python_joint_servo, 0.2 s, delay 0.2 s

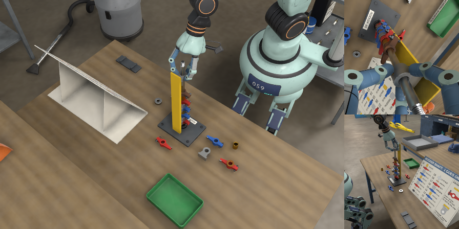R joints 33 -5 119 23 40 -40, 382 -196 312, 37 -5 -93, 92 -12 37, 27, tips 0 -22 147, 18 10 146, -19 10 146. Torso joints 205. Base. Camera 1076 217 1171, -49 -33 -80, -53 85 -2
arm.servo_j([0.575, -0.084, 2.071, 0.400, 0.690, -0.692])
arm.gripper.move(0.027)
arm.move_thumb(0.000, -0.022, 0.147)
arm.move_index(0.018, 0.010, 0.146)
arm.move_middle(-0.019, 0.010, 0.146)
torso.move(0.205)
base.move(0.000, 0.000, 0.000)

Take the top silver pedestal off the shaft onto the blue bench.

arm.servo_j([0.511, 0.036, 1.768, 0.134, 1.102, -0.428])
arm.gripper.move(0.010)
arm.move_thumb(0.000, -0.014, 0.144)
arm.move_index(0.010, 0.008, 0.143)
arm.move_middle(-0.008, 0.007, 0.142)
